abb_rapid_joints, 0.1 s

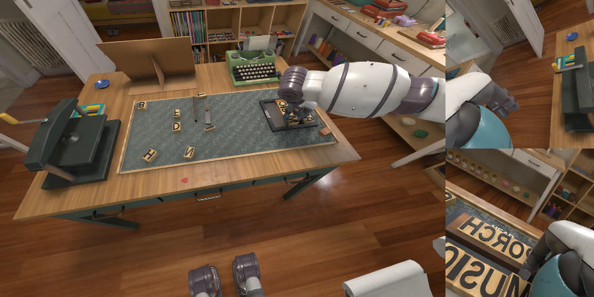R joints 103 68 -89 115 50 -105 143, 635 -457 50, 11 0 -99, -6 -100 0, 27, tips 21 25 153, 22 90 154, 9 55 79. L joints 146 115 -74 137 82 -99 44, 369 563 395, 0 0 -100, -88 -48 0, 119, tips 22 14 152, 30 -130 154, 6 -130 154. Torso joints 386. Base. Camera 220 -16 563, 53 -12 -84, -23 -97 0
T_ROB_R: MoveAbsJ [102.6,67.8,-88.6,115.3,50.1,-105.1,143.3], vmax, fine, tool0;
T_ROB_R: g_MoveTo 27.4;
T_ROB_R: Set_thumb [21.4,24.8,152.7];
T_ROB_R: Set_index [21.9,90.0,154.4];
T_ROB_R: Set_middle [9.0,55.3,78.6];
T_ROB_L: MoveAbsJ [145.9,115.3,-74.5,136.8,82.3,-99.0,44.0], vmax, fine, tool0;
T_ROB_L: g_MoveTo 119.0;
T_ROB_L: Set_thumb [21.5,13.6,151.9];
T_ROB_L: Set_index [29.9,-129.6,153.6];
T_ROB_L: Set_middle [5.8,-130.2,154.5];
Set_torso [386.0];
Set_base [0.0,0.0,0.0];

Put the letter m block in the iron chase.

T_ROB_R: MoveAbsJ [102.6,66.2,-88.5,112.7,52.5,-106.4,140.7], vmax, fine, tool0;
T_ROB_R: g_MoveTo 12.0;
T_ROB_R: Set_thumb [22.3,36.4,150.7];
T_ROB_R: Set_index [23.9,79.1,152.6];
T_ROB_R: Set_middle [9.0,55.3,78.5];
Set_base [0.1,-0.1,0.0];
